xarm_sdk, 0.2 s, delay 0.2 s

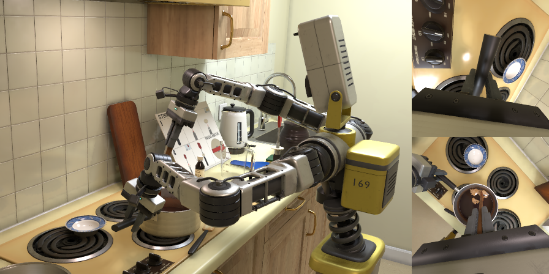R 498 187 280, 25 23 -94, 86 -49 11, 9. L 466 401 93, 42 4 -91, 91 4 42, 23. Base. Camera -375 1341 673, 52 -81 -25, -83 -55 4
right.set_servo_cartesian([498.0, 186.8, 279.5, 173.6, -18.8, 62.5])
right.set_gripper_position(67)
left.set_servo_cartesian([466.4, 401.4, 92.7, 155.3, -1.1, 93.2])
left.set_gripper_position(177)
base.move(0.0, 0.0, 0.0)

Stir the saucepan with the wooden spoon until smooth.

right.set_servo_cartesian([493.6, 183.9, 252.1, 174.0, -18.4, 62.4])
right.set_gripper_position(0)
left.set_servo_cartesian([466.8, 401.5, 91.9, 155.3, -1.2, 93.1])
left.set_gripper_position(134)
base.move(-0.1, 0.0, 0.0)
